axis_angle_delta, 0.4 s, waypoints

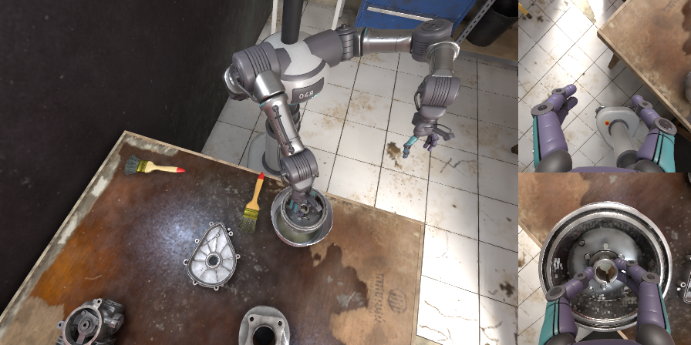R 427 -189 149, 30 6 -95, 17 -99 0, 19, tips 0 -16 95, 8 15 96, -8 15 96. L 431 149 193, 38 -3 -93, -8 -100 0, 59, tips 0 35 96, 8 -35 97, -8 -34 97. Camera 556 -371 796, -38 17 -91, 44 90 -1

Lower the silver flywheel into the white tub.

right position: -0.1 0.2 -5.7; rotation: -0.09 -0.99 -0.14 0.1; gripper: 0.4; thumb: 0.0 3.4 -2.7; index: 0.0 -3.2 -2.1; middle: 0.0 -3.0 -1.8
left position: 0.0 0.0 0.0; gripper: 5.9; thumb: 0.0 0.0 0.0; index: 0.0 0.0 0.0; middle: 0.0 0.0 0.0
